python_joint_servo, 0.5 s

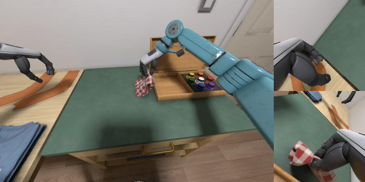R joints 103 27 -67 64 107 -84 -52, 627 -115 107, 0 1 -100, 0 100 1, 1, tips 14 34 125, 20 49 125, 4 50 126. L joints 107 66 -64 103 82 -80 22, 583 329 175, 0 0 -100, -97 26 0, 38, tips 15 -20 124, 21 -74 125, 4 -73 126. Torso joints 142. Base. Head -7 45. Camera 227 -10 394, 71 -9 -70, -12 -99 0
right.servo_j([1.795, 0.463, -1.175, 1.120, 1.868, -1.468, -0.906])
right.gripper.move(0.001)
right.move_thumb(0.014, 0.034, 0.125)
right.move_index(0.020, 0.049, 0.125)
right.move_middle(0.004, 0.050, 0.126)
left.servo_j([1.860, 1.153, -1.114, 1.803, 1.432, -1.403, 0.377])
left.gripper.move(0.038)
left.move_thumb(0.015, -0.020, 0.124)
left.move_index(0.021, -0.074, 0.125)
left.move_middle(0.004, -0.073, 0.126)
torso.move(0.142)
base.move(0.000, 0.000, 0.000)
head.move(-0.122, 0.781)

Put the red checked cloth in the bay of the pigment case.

right.servo_j([1.717, 0.618, -1.131, 1.108, 1.909, -1.509, -1.073])
right.gripper.move(0.000)
right.move_thumb(0.017, 0.053, 0.119)
right.move_index(0.019, 0.038, 0.120)
right.move_middle(0.005, 0.044, 0.123)
left.servo_j([1.859, 1.152, -1.115, 1.802, 1.431, -1.402, 0.377])
left.move_thumb(0.016, -0.020, 0.125)
head.move(-0.119, 0.780)
